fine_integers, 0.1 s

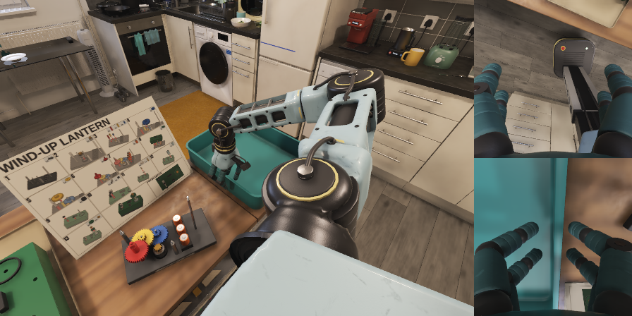R 320 -497 63, 0 0 -100, 29 96 0, 32, tips 19 -24 131, 19 25 131, -19 25 131, -19 -22 131. L 329 227 344, 0 0 -100, 0 -100 0, 112, tips 19 66 131, 19 -66 131, -19 -66 131, -19 66 131. Base. Head -65 44. Camera 87 -75 621, 30 -65 -70, -91 -42 0
31966,-49671,6268,-4643,-31068,-11,3244,1852,-2368,13088,1857,2497,13105,-1857,2479,13110,-1857,-2178,13097,32861,22666,34430,-31414,-13,16,11170,1857,6611,13104,1857,-6606,13105,-1857,-6607,13105,-1857,6614,13101,0,0,0,-11350,7690

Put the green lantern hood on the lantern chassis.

31966,-49686,6244,-4641,-31064,-15,3626,1851,-2586,13068,1857,2664,13074,-1857,2558,13105,-1857,-2655,13071,32863,22645,34436,-31417,-14,18,11170,1858,6611,13104,1857,-6606,13105,-1857,-6607,13105,-1857,6614,13101,-7,14,0,-11352,7689
